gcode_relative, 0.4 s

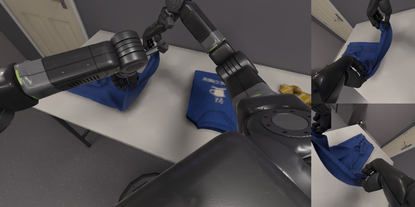R 541 -333 1023, -6 -7 -100, 67 73 -9, 3, tips 16 41 122, 20 60 125, 4 59 125, -12 55 122, -28 57 109. L 405 -155 1023, -10 0 -100, -100 1 10, 2, tips 16 -42 123, 21 -58 125, 4 -59 125, -13 -54 122, -27 -55 110. Base. Head -31 54. Camera 54 -45 1424, 49 -30 -82, -52 -85 0

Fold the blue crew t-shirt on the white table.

T1 G91 G1 X1.9 Y0.8 Z-0.7 A-0.1 B0.1 C0.0 S0.0
T2 G91 G1 X1.9 Y0.9 Z-0.6 A-0.1 B0.1 C0.0 S0.0
M100 (base) 77.0 55.9 0.0
